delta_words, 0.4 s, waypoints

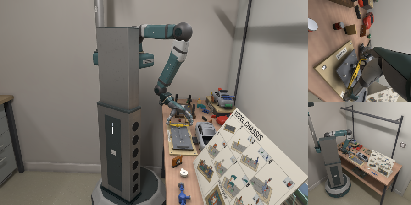R 163 500 1108, 1 80 -60, 100 -1 0, 96, tips 14 -23 117, 21 114 120, 4 113 123. Base. Camera 539, 1 32 95, 100 -3 0

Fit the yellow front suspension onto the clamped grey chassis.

R up 3 near 1 tipaway 0t500506502i500482505m502487502 B500500500
